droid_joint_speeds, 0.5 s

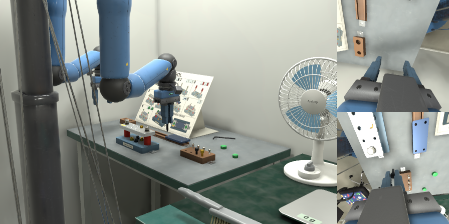R joints -20 -11 115 -1 -105 -70, 350 -121 132, 0 -1 -100, 100 -1 0, 12. L joints 24 -14 120 0 -106 -114, 323 321 142, 0 0 -100, -100 0 0, 63. Torso joints 808. Base. Camera -602 -1268 511, 62 75 -23, 77 -64 0

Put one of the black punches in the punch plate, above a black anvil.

[-0.68, 0.22, -0.06, 0.00, -0.16, 0.68, 1.00, 0.00, 0.00, 0.00, 0.00, 0.00, 0.00, 0.33, 0.000, 0.000, 0.000, 0.000]
